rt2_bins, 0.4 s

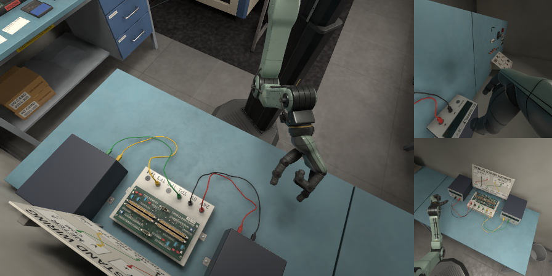R 416 530 202, 77 34 -53, -48 86 -15, 46, tips 20 12 149, 20 100 150, 8 53 89, -13 48 80. Base. Camera 716 510 816, -26 -36 -90, -86 51 4

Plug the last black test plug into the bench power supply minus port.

1 128 128 128 128 128 128 154 128 128 128 128 128 128 128 128 128 128 128 128 128 128 128
